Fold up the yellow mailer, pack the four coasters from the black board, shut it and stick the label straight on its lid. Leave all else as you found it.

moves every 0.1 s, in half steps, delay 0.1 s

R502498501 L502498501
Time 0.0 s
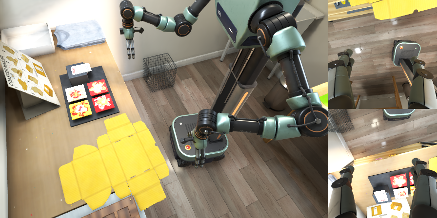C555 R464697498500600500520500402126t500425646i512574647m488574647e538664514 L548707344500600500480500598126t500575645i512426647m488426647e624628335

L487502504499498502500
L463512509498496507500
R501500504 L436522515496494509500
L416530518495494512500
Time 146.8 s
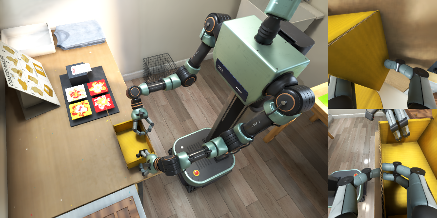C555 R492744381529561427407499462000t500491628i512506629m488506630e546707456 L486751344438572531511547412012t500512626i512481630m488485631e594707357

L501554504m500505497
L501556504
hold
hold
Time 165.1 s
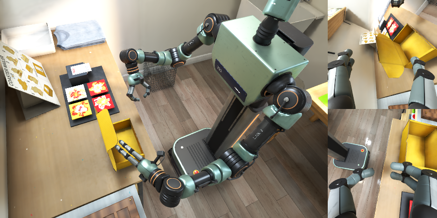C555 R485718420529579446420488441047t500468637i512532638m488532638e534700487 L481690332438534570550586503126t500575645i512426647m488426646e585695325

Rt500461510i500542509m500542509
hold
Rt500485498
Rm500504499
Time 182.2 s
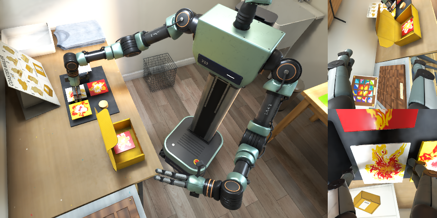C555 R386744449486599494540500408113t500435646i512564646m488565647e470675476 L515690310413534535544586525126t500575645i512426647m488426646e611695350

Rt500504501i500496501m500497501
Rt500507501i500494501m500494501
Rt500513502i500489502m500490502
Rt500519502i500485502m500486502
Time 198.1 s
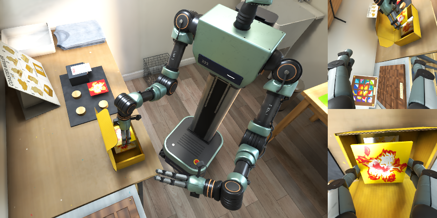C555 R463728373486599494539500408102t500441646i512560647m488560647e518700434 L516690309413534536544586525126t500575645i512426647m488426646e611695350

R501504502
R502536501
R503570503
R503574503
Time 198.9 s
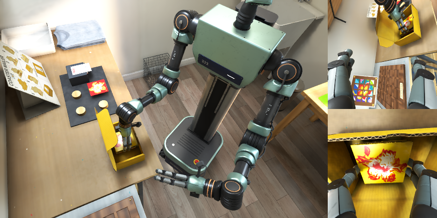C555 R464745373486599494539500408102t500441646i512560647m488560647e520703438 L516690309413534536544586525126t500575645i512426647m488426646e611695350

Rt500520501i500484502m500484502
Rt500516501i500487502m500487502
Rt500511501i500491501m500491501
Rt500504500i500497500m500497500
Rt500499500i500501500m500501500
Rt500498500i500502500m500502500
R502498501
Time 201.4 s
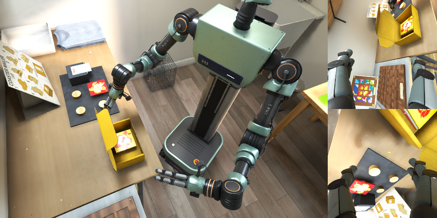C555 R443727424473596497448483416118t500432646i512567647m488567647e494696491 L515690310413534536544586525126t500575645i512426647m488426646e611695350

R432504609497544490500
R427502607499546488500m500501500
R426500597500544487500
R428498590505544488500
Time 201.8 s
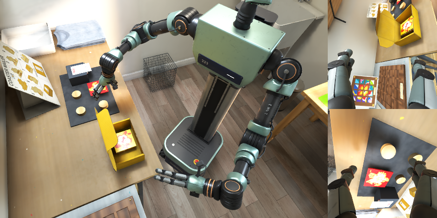C555 R430728443480598504426488434119t500432646i512567647m488567647e480671511 L515690310413534536544586525126t500575645i512426647m488426646e611695350

R437498577507538488500
R448498565507532490500
R456498555508526491500
R463498546506522492500
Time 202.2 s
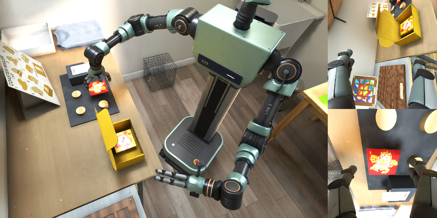C555 R418728458490599512411497454119t500432646i512567647m488568647e477667510 L515690309413534535544586525126t500575645i512426647m488426646e611695350

R479500529505514494500
R495498512
hold
hold
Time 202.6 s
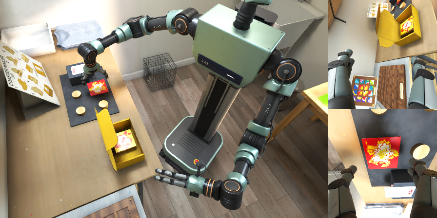C555 R415728461494599514408500460119t500432646i512567647m488568647e476668508 L515690310413534535544586525126t500575645i512426647m488426646e611695350

hold
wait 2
R504498501
R506496500
hold
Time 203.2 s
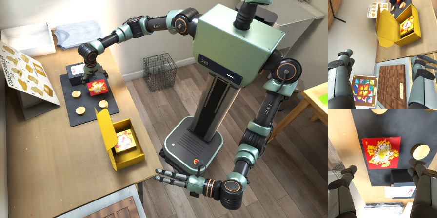C555 R415728461494599515408500460119t500432646i512567647m488568647e476668508 L515690310413534535544586525126t500575645i512426647m488426646e611695350

hold
R502498501
R502510501
R502542501
R504564501
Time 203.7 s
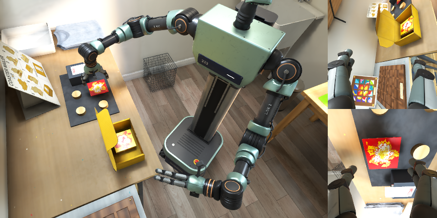C555 R415732461494599515408500460119t500432646i512567647m488568647e477670507 L515690310413534535544586525126t500575645i512426647m488426646e611695350

R504558499
R502542499
R502530499
R502524501
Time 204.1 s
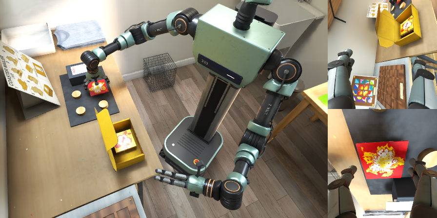C555 R415742461494599515408500460119t500432646i512567647m488568647e480677503 L515690310413534535544586525126t500575645i512426647m488426646e611695350

R502512501
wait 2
Rt500502500i500499500m500499500
Rt500506501i500496501m500495501
Rt500501500i500499500m500499500
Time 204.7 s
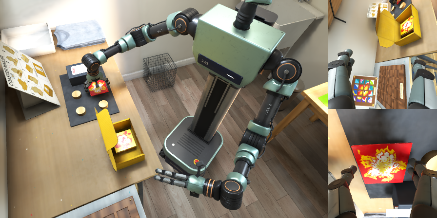C555 R415744461494599515408500460115t500434646i512566647m488566647e481678503 L515690310413534535544586525126t500575645i512426647m488426646e611695350

Rt500505501i500496501m500495501
Rt500500499i500501500m500501500
Rt500505501i500496501m500496501
Rt500498499i500501499m500500499
Rt500503500i500498500m500498500
Rt500499499i500501499m500501499
Rt500503500i500498500m500498500
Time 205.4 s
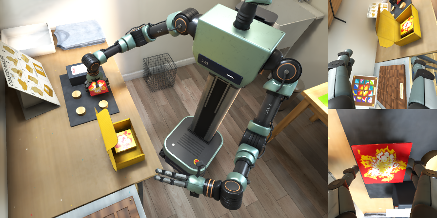C555 R415744461494599515408500460106t500439646i512562647m488562647e480678503 L515690310413534535544586525126t500575645i512426647m488426646e611695350

Rt500499500i500500499m500499500
Rt500503501i500498501m500497501
Rt500510501i500492501m500492501
Rt500517501i500487502m500487502
Rt500521501i500484502m500483502
Rt500522501i500483502m500482502
Rt500523500i500482501m500481501
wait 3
R504480501
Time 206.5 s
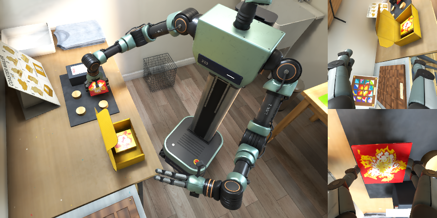C555 R415744461494599515408500460102t500441646i512560647m488560647e481678503 L515690310413534535544586525126t500575645i512426647m488426646e611695350

R507464496500498500500
R529460471499484504500
R556466442500466506500
R578470419498452507500
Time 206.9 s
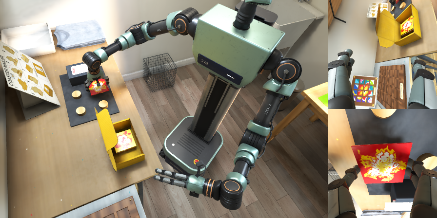C555 R420738456490599513414498450102t500441646i512560647m488560647e481677506 L515690310413534535544586525126t500575645i512426647m488426646e611695350

R587470406496444507500
R586472404496442507500
R587470399496440509500
R581470399496442509500
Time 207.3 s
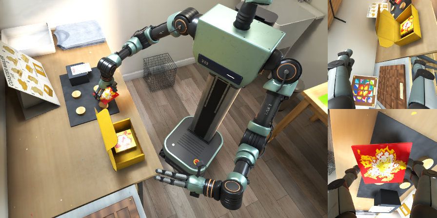C555 R437733435480598505442492419102t500441646i512560647m488560647e488687501 L515690310413534535544586525126t500575645i512426647m488426646e611695350

R578470396498442509500
R574474391500440506500
R567476389500440506500
R558480385503442503500
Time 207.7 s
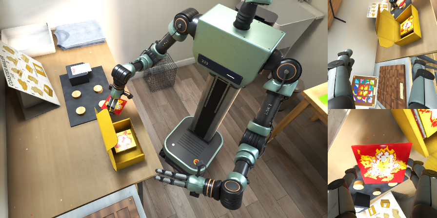C555 R452728413475597494480489403102t500441646i512560647m488560647e503704479 L515690309413534535544586525126t500575645i512426647m488426646e611695350

R553482380505442503500
R543490383508446500500
R533496392510452497500
R525500407511460495500
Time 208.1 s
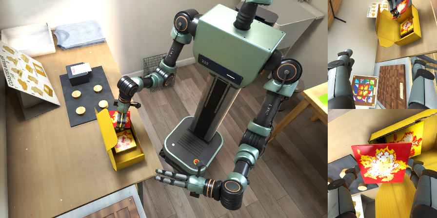C555 R460726388479597491518494402102t500441646i512560647m488560647e516706449 L516690309413534535544586525126t500575645i512426647m488426646e611695350

R519504422511466495500
R515506437508472493500
R513506450507480494500
R509502472503488497500
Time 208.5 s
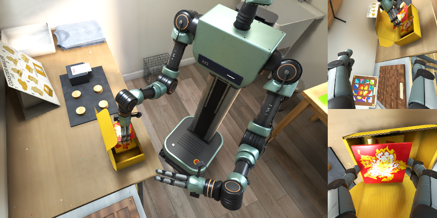C555 R464728373485599494539500408102t500441646i512560647m488560647e518701435 L515690309413534535544586525126t500575645i512426647m488426646e611695350

hold
R501498502
hold
R501504502
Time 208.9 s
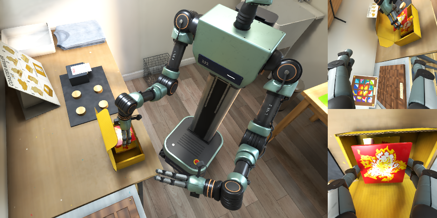C555 R464728373485599494540500408102t500441646i512560647m488560647e519701434 L516690309413534535544586525126t500575645i512426647m488426646e611695350

R501532502
R501562502
R501564502
R501546502
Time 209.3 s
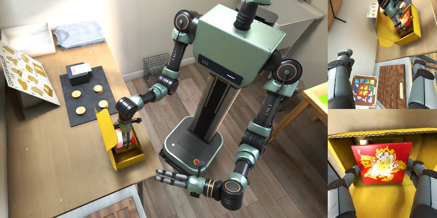C555 R464738373485599494540500408102t500441646i512560647m488560647e520702436 L516690309413534536544586525126t500575645i512426647m488426646e611695350

R501530502
R501524502
R501512502
R501502502t500520501i500485502m500485502
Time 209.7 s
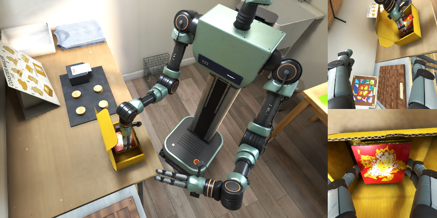C555 R464744373485599494540500408102t500441646i512560647m488560647e520703438 L516690309413534535544586525126t500575645i512426647m488426646e611695350

Rt500515501i500489502m500488502
Rt500510501i500492501m500492501
Rt500503500i500497500m500497500
Rt500499500i500501500m500501500
Rt500498500i500502500m500502500
R501498502t500498500i500502500m500502500
hold
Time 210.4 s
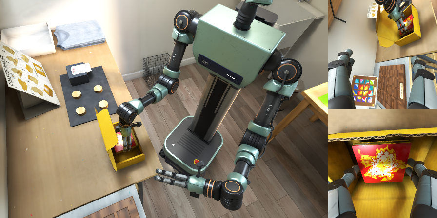C555 R464743373485599494540500408109t500437646i512563647m488563647e520703438 L516690309413534536544586525126t500575645i512426647m488426646e611695350

Rt500499500i500499500m500499500
Rt500498500i500499500m500499500
Ri500501500m500501500
Ri500501500m500501500
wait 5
R499498502
hold
R501498502
hold
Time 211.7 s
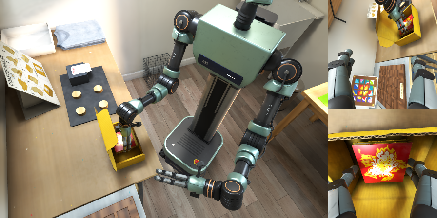C555 R464743373485599494540500408111t500436646i512563647m488563647e520703438 L516690309413534536544586525126t500575645i512426647m488426646e611695350

R501488502t500497500i500503500m500503500 L504504501509498495500t500497501i500502501m500502501
R501470502 L512516497527496484500t500493503i500505502m500505502
R506446507491506490500t500501500i500499500m500499500 L517526495539494476500t500495500i500505500m500505500
R517428514474520476500 L519528494545494474500
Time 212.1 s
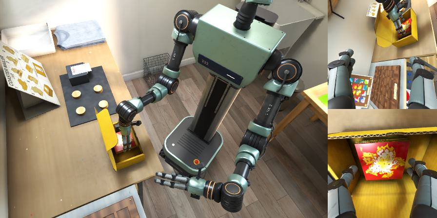C555 R465736373489599490537494407113t500434646i512565647m488565647e519703438 L518694308416536540552574542122t500570647i512431648m488431648e611694348

R522412525465530465500t500505500i500495500m500495500 L519528494545492474500t500498499i500502499m500502499
R527400534460534457500i500498500m500498500 L519528494545492474500t500497499i500503499m500503499
R527392536461534453500t500501500i500498500m500498500 L515522496536494479500t500495502i500503501m500504501
R527388536466534449500t500502500i500496500m500496500 L508512500518498489500t500497500i500504500m500504500
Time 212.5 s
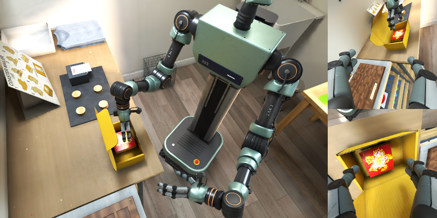C555 R469718377508594466512466407107t500438646i512562647m488562647e506703453 L521699307419537546559552562116t500567646i512434647m488434647e612692346

R520390534472536448500t500503500i500495500m500495500 L502502501t500497500i500504500m500504500
R507390529475538445500i500495500m500495500 Li500503499
R492396523479540442500t500503500i500495500m500495500 L501498502500500500500t500498499i500503499m500503499
R472406512483542440500i500495500m500495500 Lt500498500i500504500m500504500
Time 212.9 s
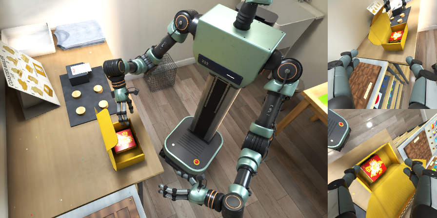C555 R472697383528579446473453416098t500441646i512556647m488556647e487694473 L521700307420538547560550563108t500563646i512438647m488439647e611691345

R457422504487542441500t500508500i500495500m500495500 L502498501t500497500i500505500m500504500
R449434496490542445500t500503500i500495500m500495500 Lt500497500i500505500m500505500
R455452495491534457500t500503500 Lt500497500i500504500
R474474497495518476500t500502500 Lt500497500
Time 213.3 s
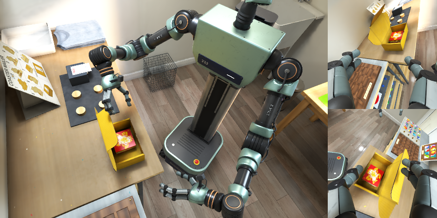C555 R462682382538561430433466434087t500446646i512550647m488550647e477684483 L521700307420538547560550563098t500559646i512444647m488444647e611691345

Rt500503500 Lt500497500
Rt500501500i500497500m500498500 Lt500499500
Rt500505500i500494500m500494500 L502498501t500496500i500505500m500505500
Rt500501500i500499500m500499500 Lt500500499i500501500m500501500
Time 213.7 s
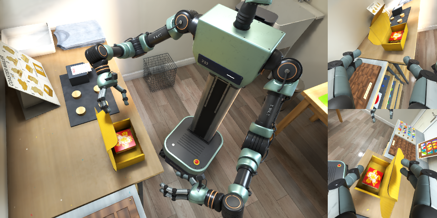C555 R461682382538560430432466434080t500450646i512546647m488547647e477683483 L521700307420538547560550563093t500556646i512447647m488447647e611691345

Rt500501500i500502500m500502500 Lt500494500i500504500m500504500
R504498501m500503500 Lt500500499i500498500m500498500
Lt500501500
Lt500502500i500498500
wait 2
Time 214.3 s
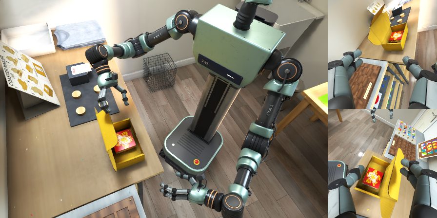C555 R462682382538560430433466434083t500449646i512549647m488549647e477683483 L521700307420538547560550563094t500556645i512446647m488446647e611691345

B502500497
B509499485
B521497468
B532496451
B540494439
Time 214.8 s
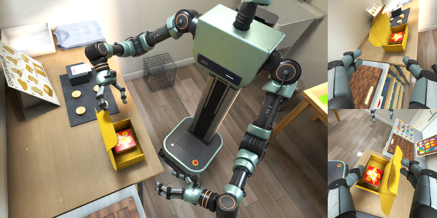C555 R452681388532560427428466440083t500449646i512549647m488549647e475683487 L506699309424537553565550557094t500556645i512446647m488446647e597691339

B542494436
B540494439
B532495450
R510494507 B520497467
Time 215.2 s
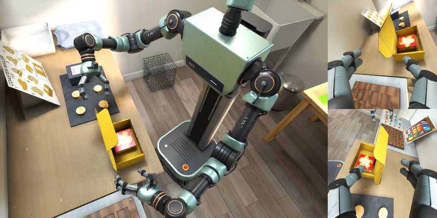C555 R432683400521560423419467452083t500449646i512549647m488549647e471683497 L472701313433538564573549547094t500556645i512446647m488446647e567691330

B509499485
hold
hold
hold
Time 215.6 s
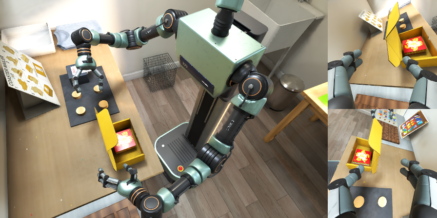C555 R429682405517560422417466455083t500449646i512549647m488549647e471683499 L466700317436538567575550544094t500556645i512446647m488446647e563691329

hold
hold
hold
hold
